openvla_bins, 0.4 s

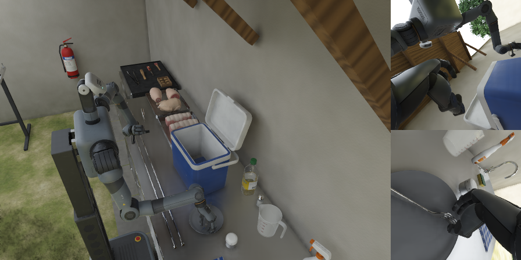R 59 532 1501, -21 89 40, 86 36 -35, 36, tips 17 21 124, 26 73 125, 6 73 125, -15 73 121. L -322 9 1835, 98 -5 -21, 21 5 98, 27, tips 17 -16 108, 27 -76 109, 6 -44 75, -13 -40 67. Camera 1363, 1 -80 -60

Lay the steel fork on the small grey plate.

132 129 125 128 128 128 95 128 128 128 128 128 128 128 128 128 128 128 128 128 128 128 128 128 128 73 128 128 128 128 128 128 128 128 128 128 128 128
